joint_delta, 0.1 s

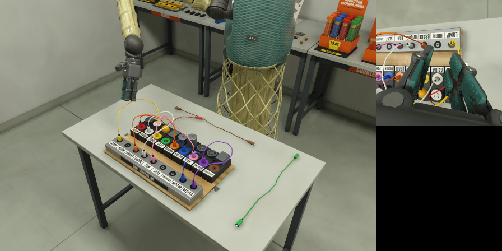R joints 140 61 21 111 82 40 89, 758 -470 260, 48 1 -88, -58 -75 -32, 30. Torso joints 808. Base. Camera 1860 182 1034, -76 -25 -60, -31 95 -1

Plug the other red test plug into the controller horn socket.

R515452454511475408485500 B500500500
